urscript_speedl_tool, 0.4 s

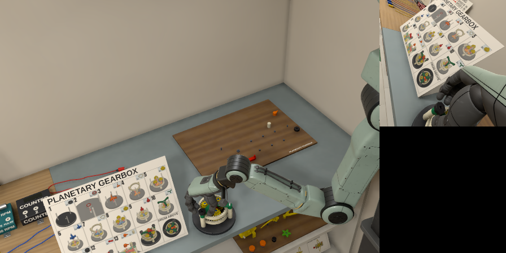R -44 1169 957, 0 100 1, -91 0 42, 33, tips 19 30 149, 31 82 150, 8 82 149, -13 49 79. Base. Camera 1271, -5 64 77, 100 8 0

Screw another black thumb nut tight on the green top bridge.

speedl(in_tool([-0.002, 0.001, 0.000, -0.01, 0.01, -1.32]), a=5)
rq_move(180)
set_thumb([0.000, 0.000, 0.000])
set_index([0.000, 0.000, 0.000])
set_middle([0.000, 0.000, 0.000])
set_ring([0.000, 0.000, 0.000])
set_base([0.000, 0.000, 0.000])
